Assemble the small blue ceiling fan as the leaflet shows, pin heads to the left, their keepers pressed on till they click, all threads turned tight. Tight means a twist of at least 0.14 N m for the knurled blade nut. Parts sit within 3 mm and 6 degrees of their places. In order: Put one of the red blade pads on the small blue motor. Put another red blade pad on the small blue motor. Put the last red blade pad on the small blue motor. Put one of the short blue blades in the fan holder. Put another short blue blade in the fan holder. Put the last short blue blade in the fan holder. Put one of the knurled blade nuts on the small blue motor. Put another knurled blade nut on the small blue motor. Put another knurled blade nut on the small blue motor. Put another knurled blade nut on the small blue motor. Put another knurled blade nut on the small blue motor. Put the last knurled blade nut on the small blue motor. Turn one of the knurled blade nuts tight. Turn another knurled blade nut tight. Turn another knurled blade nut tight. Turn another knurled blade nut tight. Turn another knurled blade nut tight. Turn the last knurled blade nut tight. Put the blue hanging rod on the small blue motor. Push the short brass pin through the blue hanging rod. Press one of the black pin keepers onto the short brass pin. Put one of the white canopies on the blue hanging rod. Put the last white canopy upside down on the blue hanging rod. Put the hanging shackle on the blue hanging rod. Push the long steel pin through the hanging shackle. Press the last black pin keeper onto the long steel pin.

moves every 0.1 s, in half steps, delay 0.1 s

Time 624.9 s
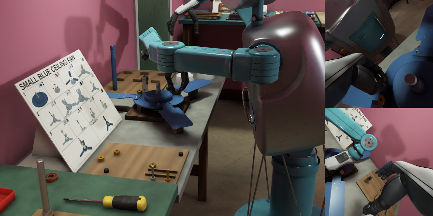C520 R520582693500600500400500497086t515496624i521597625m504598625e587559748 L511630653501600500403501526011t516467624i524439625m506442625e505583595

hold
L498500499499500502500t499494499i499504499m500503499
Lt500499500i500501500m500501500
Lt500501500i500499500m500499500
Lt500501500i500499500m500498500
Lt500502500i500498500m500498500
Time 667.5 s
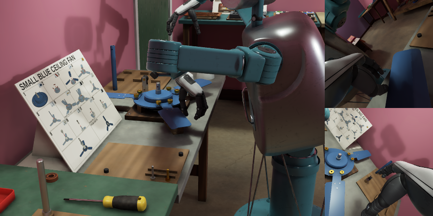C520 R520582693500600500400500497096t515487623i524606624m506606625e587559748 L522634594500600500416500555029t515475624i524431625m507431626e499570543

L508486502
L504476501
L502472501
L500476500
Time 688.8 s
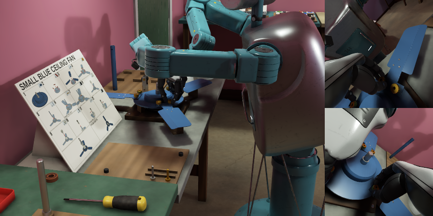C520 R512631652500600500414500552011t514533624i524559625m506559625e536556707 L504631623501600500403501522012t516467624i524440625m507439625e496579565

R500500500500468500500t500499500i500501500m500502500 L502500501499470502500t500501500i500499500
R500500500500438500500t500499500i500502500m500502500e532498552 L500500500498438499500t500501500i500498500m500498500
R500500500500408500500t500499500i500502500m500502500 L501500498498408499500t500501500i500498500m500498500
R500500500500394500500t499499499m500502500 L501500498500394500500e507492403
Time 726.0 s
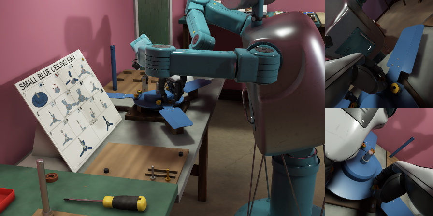C520 R512631653500600500416500553010t515534624i524559624m506559624e535558707 L504631623500600501403500524011t516467624i524441626m506441625e496579565

R499500502500484500500t500499500i500501500m500501500 L502500501498484501500t500501500i500499500m500499500
R499500502500468500500t500499500i500501500m500501500 L502500501499470502500t500501500i500499500m500498500e498496475
R498500499500438500500t500499500i500502500m500502500e533498556 L500500500500438500500t500502500i500498500m500497500
R498500499501408498500t500499500m500503500 L499500498500408500500i500498500m500497500
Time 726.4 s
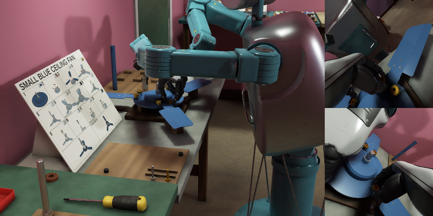C520 R512631653500600500407500537014t515531624i524561625m506560624e539558714 L505631624500600500400500507016t516470625i525439626m507439625e496578559

R500500500501392498500m500504500e570510595 L499500498500394500500t500502500i500497500e507494403
R502502501500392500500t500500499 L501500498500392500500
R502500501498402499500e562502562 L501500498501402498500i500498500m500499500e518482416
R500500500498412499500t500499500i500501501m500501501e545484535 L501500498501414498500t500500499i500498500
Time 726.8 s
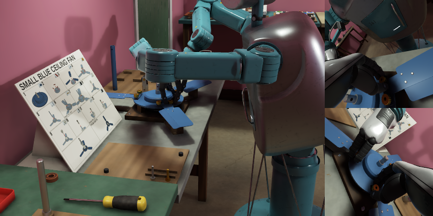C520 R512631653500600501410501456017t515531624i524562624m506563624e552559730 L505631624500600500429500430021t516472625i525436626m507437625e499576540

R500498500498420499500 L499500498500422500500
R500500500498428499500 L500500500502428501500e520462458
R496500499498434499500m501503501e502514509 L500500500502434501500t499500500i499500499m500499500e519448474
R496500499500438500500m501503501e491548512 L501500498500438500500
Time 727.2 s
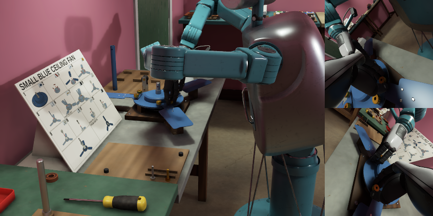C520 R512631653500600500441500419018t515530624i524563625m506562624e556558733 L505632624499600500470500405021t516472624i525435626m507436625e503567532

R500502500500438500500 L500500500501438498500
R500502500500436500500 L500500500501436498500t500499500e513464499
R500500500500434500500i500501500 L498500499500436500500
R500502500500430500500 L498502499498432499500
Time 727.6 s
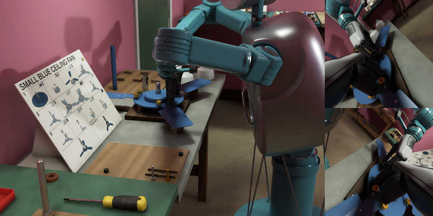C520 R511631653500600500489500401020t515529624i524563625m507565625e552569734 L505631623500600500520500402020t515471624i524435625m507437625e506559531

R500502500500422500500m500499500e458534470 L498504501498422499500
R500500500500414500500 L496502501500412500500m499498501
R498500499502404501500e441520441 L496502501502402501500
R498502499502396501500 L498502501500394500500
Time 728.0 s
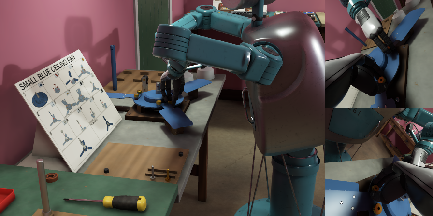C520 R512631653500600500541500409020t515529624i524564625m507564625e542575725 L505631623500600500567500426020t515471624i524435625m506436625e503559540

R500500500502392501500e441508420 L499500502500390500500
R500500500502390501500 L500500500498390501500
R500500500502390501500e456496418 L501500498498390501500m501500500e498500615
R500502500502394501500 L502502494498392499500
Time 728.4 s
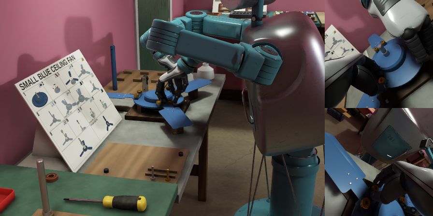C520 R512631653500600499594500466020t515529624i524564625m507564625e531577709 L505631624500600501600500495020t515471624i524435625m507436625e500559563

R498502499502430501500 L500504494498428499500
hold
R499500502501496502500 L502500501498494499500
Lm499499500
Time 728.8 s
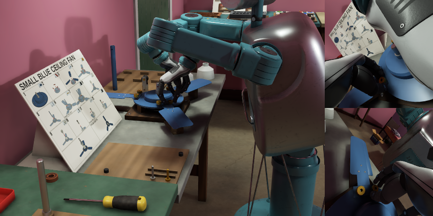C520 R512631653501600499600499506020t515529624i524564625m507564625e528577703 L504631623500600500593500537021t515471624i524435625m507435625e500560570

R498500499 L500500500
Rt500501500i500498500m500498500 Lt500499500i500501500m500503500
Rt500504500i500495500m500495500 L500500500500502500500t500496500i500504500m500505500
R499500502502504501500m500495500 L500500500500504500500m500505500
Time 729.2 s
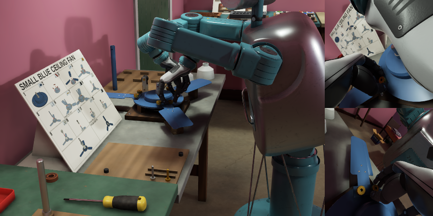C520 R511631653500600500600500506017t515530624i524562625m507562625e528577703 L505631623500600500593500537018t515470624i524437625m506438625e500560570

R499500502500506500500t500504500i500496500 L500500500500506500500t500496500i500504500m500504500
R500500500500510500500t501505499i499498499m499498499 L500500500500510500500t500498499i500501500m500502499
R500502500500516500500t502515495i498494497m499493496e506494510 L500500500500516500500t501488496i499504498m500505497
R500502500500528500500t502518493i498492496m499492495 L500500500500526500500t502480493i499508497m500509495
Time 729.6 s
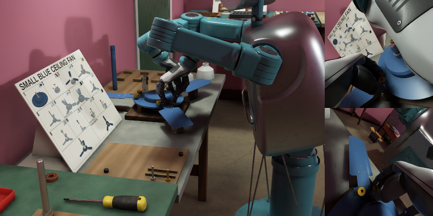C520 R511631653500600500600500498012t515533624i524559625m506559625e529577704 L505631623500600500596500529013t516467624i524440625m506440625e500560569

R500500500500558500500t502513495i499494498m500494497 L500500500500556500500t502477491i498510496m499511495e497490450
R502500501500588500500t502515495i499493498 L499500502501590498500
R502498501500604500500t502516495m500494498e543498578 L499500502500606500500t502476490i498510496m499511495e499498394
R500498500500608500500t502519493i498491497m500492497 L500498500500610500500t502476490
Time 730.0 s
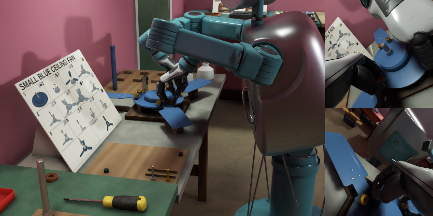C520 R511631653500600501577501437011t515533624i524559625m506559624e535577715 L505632623500600499593500464010t516466623i523440624m505442624e500559554

R500500500498610499500t503522492i498490497m499491496e559486580 L500498500500610500500t501476490e516510384
R500500500498608499500t503523491i498489496m499490495 L500500500502608501500
R500498500498594501500t503522491i498490496 L500500500502594499500e524492434
R500498500498580501500t502520492m500491496 L499500502501580498500t500478491i499510497m501510496
